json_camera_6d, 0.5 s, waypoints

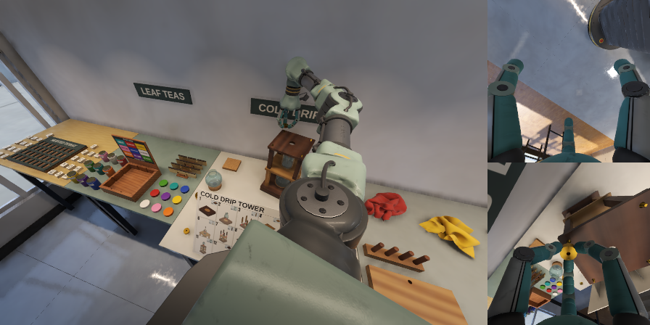R 206 -186 796, -1 72 69, -5 69 -72, 22, tips 0 -20 146, 16 10 146, -16 9 146. L -355 574 -139, 0 73 68, 55 -57 61, 142, tips 0 82 147, 71 -41 147, -71 -41 147. Base. Head -57 43. Camera 773, 0 -73 -69
{"right": {"position": [0.206, -0.186, 0.796], "rotation": [0.999, 0.037, -0.031, -0.048, 0.688, -0.724], "gripper": 0.022, "thumb": [0.000, -0.020, 0.146], "index": [0.016, 0.010, 0.146], "middle": [-0.016, 0.009, 0.146]}, "left": {"position": [-0.355, 0.574, -0.139], "rotation": [-0.836, -0.375, 0.400, 0.549, -0.573, 0.609], "gripper": 0.142, "thumb": [0.000, 0.082, 0.147], "index": [0.071, -0.041, 0.147], "middle": [-0.071, -0.041, 0.147]}, "base": [0.000, 0.000, 0.000], "head": [-0.991, 0.755]}

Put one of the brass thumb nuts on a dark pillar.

{"right": {"position": [0.206, -0.174, 0.807], "rotation": [0.999, 0.037, -0.031, -0.048, 0.688, -0.724], "gripper": 0.007, "thumb": [0.000, -0.013, 0.143], "index": [0.005, 0.004, 0.141], "middle": [-0.005, 0.004, 0.141]}, "left": {"position": [-0.355, 0.574, -0.139], "rotation": [-0.836, -0.375, 0.400, 0.549, -0.572, 0.609], "gripper": 0.142, "thumb": [0.000, 0.082, 0.147], "index": [0.071, -0.041, 0.147], "middle": [-0.071, -0.041, 0.147]}, "base": [0.000, 0.000, 0.000], "head": [-0.990, 0.755]}
